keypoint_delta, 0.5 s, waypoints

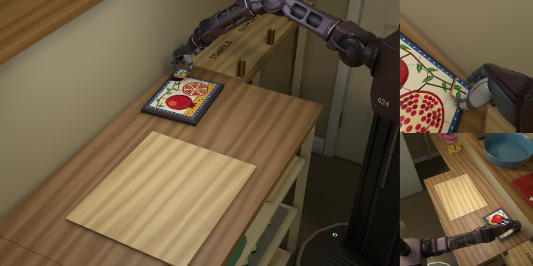R -59 1078 1797, 0 100 0, -91 0 43, 24, tips 14 14 105, 13 63 105, 6 38 52, -9 36 47, -18 35 43. Base. Camera 1138, 0 60 80, 100 -1 0

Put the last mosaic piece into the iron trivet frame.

R500500498486499508513499495t501512498i500488498m500500500r500500500l500500500 B495499500
